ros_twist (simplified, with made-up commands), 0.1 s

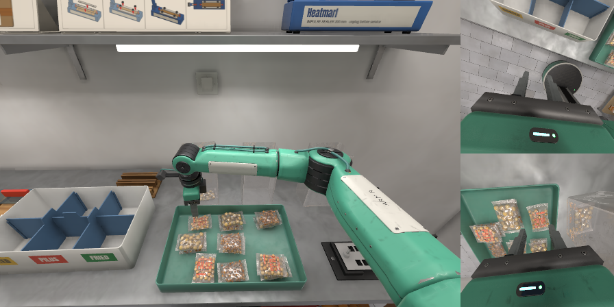R 587 45 914, 0 0 -100, 100 -1 0, 48. L 329 471 1125, 15 0 -99, 2 -100 0, 36. Base. Head -9 34. Camera 142 -11 1439, 81 -12 -57, -15 -99 0

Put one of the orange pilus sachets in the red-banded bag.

right_twist: {linear: {x: 0.012, y: -0.020, z: -0.087}, angular: {x: 0.00, y: 0.00, z: 0.00}}
right_gripper: {position: 0.048}
left_twist: {linear: {x: 0.000, y: 0.000, z: 0.000}, angular: {x: 0.00, y: 0.00, z: 0.00}}
left_gripper: {position: 0.036}
cmd_vel: {linear: {x: 0.000, y: 0.000}, angular: {z: 0.00}}
head: {pan: 0.00, tilt: 0.00}
